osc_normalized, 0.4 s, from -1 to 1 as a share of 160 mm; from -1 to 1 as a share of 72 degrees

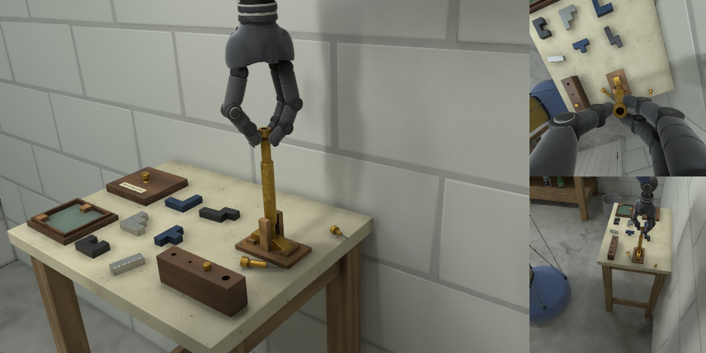R 859 -50 229, -1 2 -100, 88 -48 -2, 9, tips 0 -17 176, 15 17 179, -15 12 177. Camera 188 -531 509, 74 54 -40, 56 -83 -7

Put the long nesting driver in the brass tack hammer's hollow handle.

[-0.004, 0.001, -0.054, 0.000, 0.000, 0.000, 1.00, 0.000, 0.000, 0.000, 0.000, -0.011, -0.010, 0.000, 0.000, 0.000]
